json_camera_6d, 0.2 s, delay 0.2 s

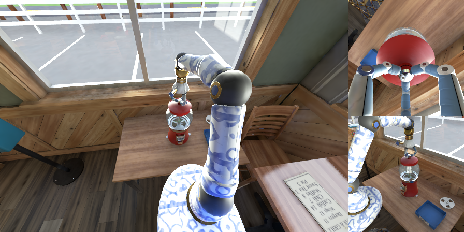R 37 -88 727, -1 67 75, -41 -69 61, 24, tips 0 -20 131, 17 10 131, -17 9 131. Base. Head -7 49. Camera 884, 0 -66 -75
{"arm": {"position": [0.037, -0.088, 0.727], "rotation": [-0.914, 0.296, -0.277, -0.405, -0.685, 0.605], "gripper": 0.024, "thumb": [0.000, -0.020, 0.131], "index": [0.017, 0.010, 0.131], "middle": [-0.017, 0.009, 0.131]}, "base": [0.000, 0.000, 0.000], "head": [-0.121, 0.849]}

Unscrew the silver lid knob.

{"arm": {"position": [0.037, -0.089, 0.726], "rotation": [-0.305, 0.713, -0.631, -0.952, -0.234, 0.196], "gripper": 0.009, "thumb": [0.000, -0.011, 0.126], "index": [0.004, 0.002, 0.122], "middle": [-0.003, 0.002, 0.121]}, "base": [0.000, 0.000, 0.000], "head": [-0.122, 0.849]}
